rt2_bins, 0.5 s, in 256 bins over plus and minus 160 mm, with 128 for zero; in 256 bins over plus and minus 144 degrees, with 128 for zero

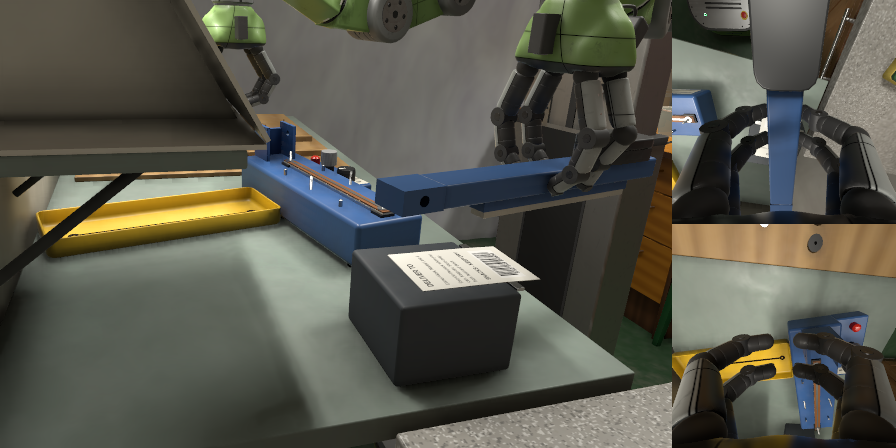R 576 -123 135, 0 4 -100, -99 12 0, 18, tips 18 -17 131, 18 17 131, -18 17 130, -18 -17 130. L 483 395 160, 0 0 -100, 1 100 0, 29, tips 18 22 146, 18 -23 146, -18 -23 146, -18 22 146. Base. Camera 926 731 292, -50 -79 -35, -85 52 5

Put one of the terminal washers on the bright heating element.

0 159 45 83 129 128 124 218 128 128 128 128 128 128 128 128 128 128 128 128 128 128 128 128 128 128 226 128 128 128 128 128 128 128 128 128 128 128 128 128 128 128
